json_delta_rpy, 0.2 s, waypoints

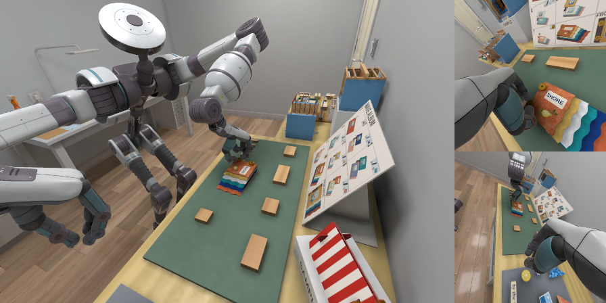R 697 -532 224, -1 0 -100, 34 94 -1, 4, tips 22 46 153, 29 71 155, 6 70 154. L 654 -1 45, -2 -5 -100, -35 -94 5, 4, tips 24 -40 133, 27 -75 135, 9 -53 85. Camera 1048 -542 506, -54 65 -53, 80 60 -7

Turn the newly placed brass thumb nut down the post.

{"right": {"position": {"x": -0.1, "y": 0.0, "z": 0.3}, "grip": 0.03, "thumb": {"thumb_x": -0.2, "thumb_y": -0.2, "thumb_z": 0.2}, "index": {"index_x": 0.0, "index_y": -0.5, "index_z": 0.1}, "middle": {"middle_x": 0.0, "middle_y": -0.7, "middle_z": 0.0}}, "left": {"position": {"x": 2.1, "y": 1.5, "z": -0.5}, "rotation": {"roll": 0.0, "pitch": 0.0, "yaw": -27.7}, "grip": 0.00, "thumb": {"thumb_x": 2.8, "thumb_y": -20.4, "thumb_z": -10.5}, "index": {"index_x": 4.2, "index_y": 20.1, "index_z": -11.5}, "middle": {"middle_x": 0.0, "middle_y": -0.1, "middle_z": -3.5}}}
